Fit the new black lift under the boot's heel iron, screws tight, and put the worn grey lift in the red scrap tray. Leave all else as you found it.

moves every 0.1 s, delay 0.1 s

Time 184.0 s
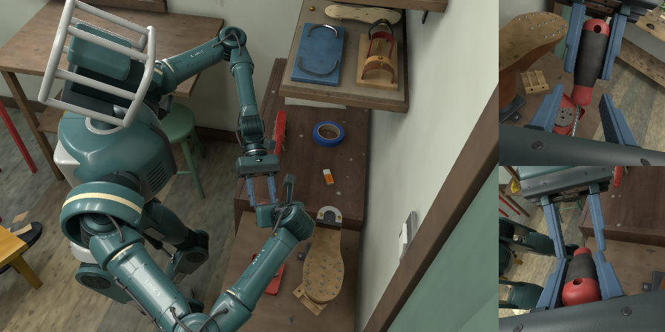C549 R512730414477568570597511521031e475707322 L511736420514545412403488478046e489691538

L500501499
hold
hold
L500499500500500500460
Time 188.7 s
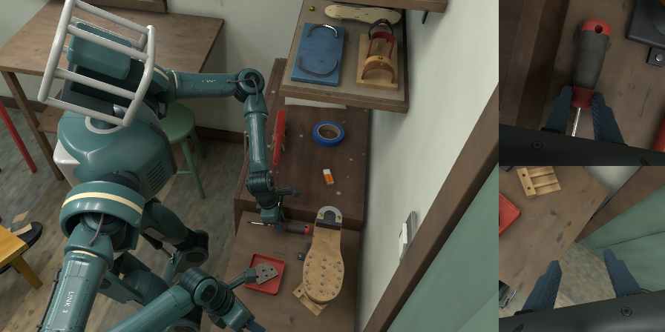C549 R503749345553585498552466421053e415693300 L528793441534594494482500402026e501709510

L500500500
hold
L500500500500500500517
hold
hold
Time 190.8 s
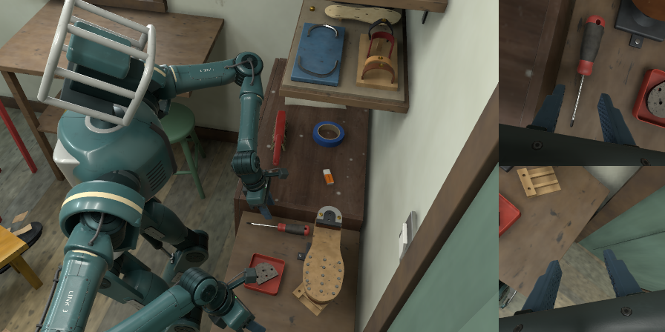C549 R503749345553585498552466421053e415693300 L516773443534594494482500402043e500697517

L479476505
L486485503
L494493501
hold
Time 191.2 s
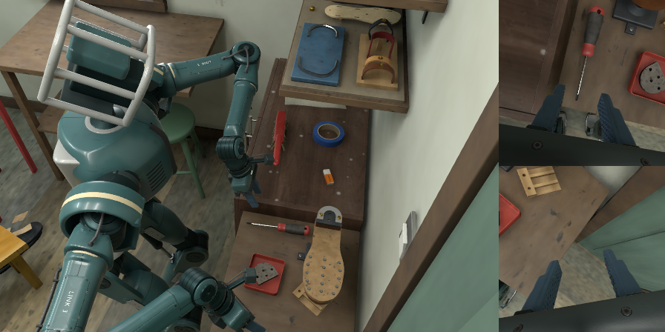C549 R503749345553585498552466421053e415693300 L507762445534594494482500402043e499691520

L500500500
hold
hold
hold
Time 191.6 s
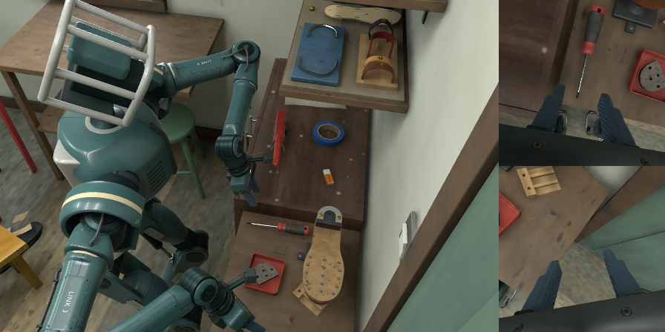C549 R503749345553585498552466421053e415693300 L507762445534594494482500402043e499691520

hold
hold
hold
hold
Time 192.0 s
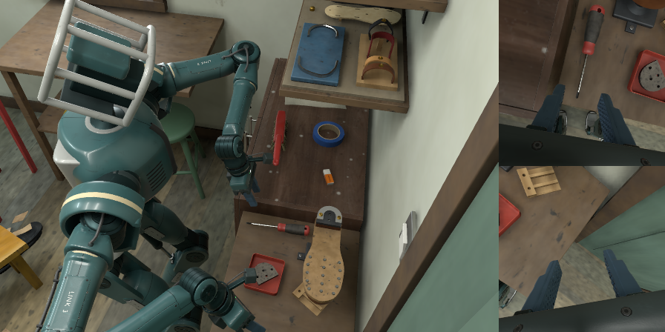C549 R503749345553585498552466421053e415693300 L507762445534594494482500402043e499691520

done
